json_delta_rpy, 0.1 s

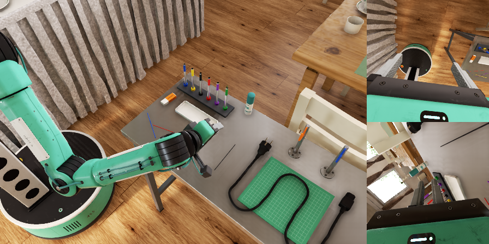R 411 -754 104, 87 -1 -49, -46 32 -82, 17. L 582 -115 391, 0 0 -100, 0 -100 0, 110. Camera -11 -1045 821, 42 43 -80, 66 -75 -5

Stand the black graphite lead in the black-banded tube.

{"right": {"position": {"x": -4.2, "y": -3.3, "z": -3.5}, "rotation": {"roll": 3.5, "pitch": 0.5, "yaw": -2.1}}}
